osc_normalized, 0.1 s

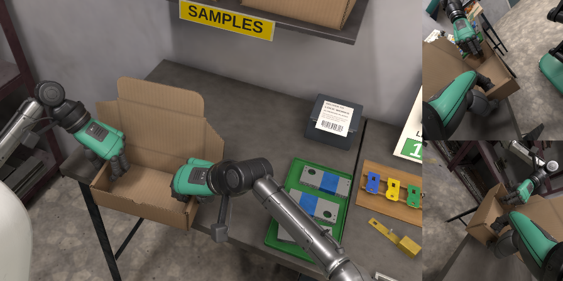R 500 -16 891, 32 9 -94, -12 99 5, 14, tips 15 32 122, 22 61 124, 6 61 123, -10 41 58, -21 41 53. L 482 186 883, 2 1 -100, -12 99 0, 6, tips 14 -35 123, 23 -56 124, 6 -55 123, -10 -43 54, -22 -42 51. Base. Camera 80 -227 1549, 65 27 -71, 42 -91 3

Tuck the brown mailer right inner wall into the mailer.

[0.003, -0.007, 0.001, 0.021, -0.003, 0.004, 1.00, -0.003, -0.008, 0.007, -0.001, -0.006, -0.003, 0.000, 0.000, 0.000, -0.003, 0.005, -0.007, 0.000, 0.000, 0.000, 0.000, 0.000, 0.000, 0.000, 0.000, 0.000, 1.00, 0.000, 0.000, 0.000, 0.000, 0.000, 0.000, 0.000, 0.000, 0.000, 0.000, 0.000, 0.000, 0.000, 0.000, 0.000, 0.000, 0.000, 0.000]
